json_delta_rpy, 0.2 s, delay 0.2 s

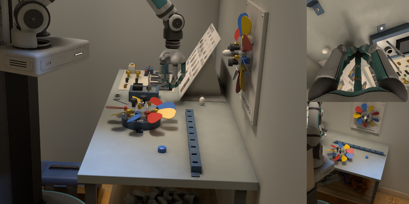R 445 381 81, 0 1 -100, -64 77 0, 18, tips 0 -16 147, 17 -5 147, 11 15 147, -10 14 148, -15 -5 147. Camera 1183 -1358 614, -40 86 -31, 90 43 3

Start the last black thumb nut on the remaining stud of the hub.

{"arm": {"position": {"x": 5.5, "y": -44.5, "z": 5.8}, "rotation": {"roll": 0.0, "pitch": 0.0, "yaw": 7.9}, "grip": 0.02, "thumb": {"thumb_x": 0.0, "thumb_y": 1.1, "thumb_z": -1.2}, "index": {"index_x": -2.1, "index_y": 0.0, "index_z": -2.1}, "middle": {"middle_x": -0.4, "middle_y": -1.8, "middle_z": -1.3}, "ring": {"ring_x": 1.0, "ring_y": -1.5, "ring_z": -1.7}, "little": {"little_x": 2.1, "little_y": 0.3, "little_z": -1.3}}}
